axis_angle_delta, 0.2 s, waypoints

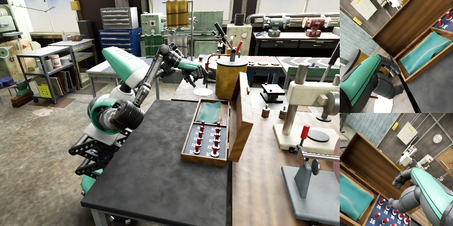R 594 -141 243, 37 -4 -93, 93 3 37, 34, tips 15 22 124, 24 71 125, 7 71 126, -10 41 66, -22 39 59. L 536 119 161, 14 -2 -99, -97 22 -14, 28, tips 15 -25 124, 24 -68 126, 6 -68 125, -10 -40 66, -21 -39 59. Base. Camera 624 -1121 606, -16 87 -47, 99 16 -3

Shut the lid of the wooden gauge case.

right position: 0.1 -0.1 0.4; rotation: 0.17 -0.88 -0.44 0.1; gripper: 3.3; thumb: 0.0 0.0 0.0; index: 0.0 0.0 0.0; middle: 0.0 0.0 0.0; ring: 0.0 0.0 0.0; little: 0.0 0.0 -0.1
left position: -0.3 0.2 0.1; rotation: 0.06 0.94 0.35 0.1; gripper: 2.9; thumb: 0.0 0.0 0.0; index: 0.0 0.0 0.0; middle: 0.0 0.0 0.0; ring: 0.0 0.0 0.0; little: 0.0 0.0 0.0
base: 0.0 0.0 0.0
